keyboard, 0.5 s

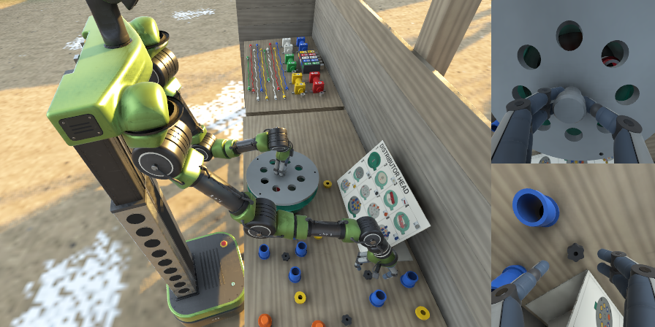R 394 1009 397, 0 100 0, -88 0 48, 72, tips 0 -45 145, 12 44 146, -12 44 147. L 103 907 820, -3 100 -6, 48 7 87, 22, tips 0 18 143, 12 -20 146, -12 -21 146. Base. Camera 1888, -5 72 69, 100 7 0

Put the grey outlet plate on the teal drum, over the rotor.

R> x1 L> f12 x15 thumb 0 1 1 middle 0 1 -1
